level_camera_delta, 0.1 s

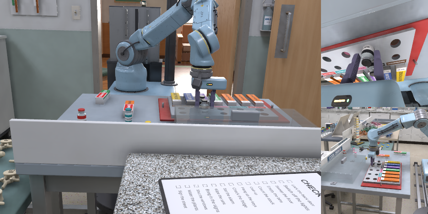R 131 279 932, 0 100 -1, -100 0 3, 34. Base. Camera 1189, 1 30 95, 100 -3 0

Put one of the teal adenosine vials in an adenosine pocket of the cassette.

R490469498500500500500 B500500500
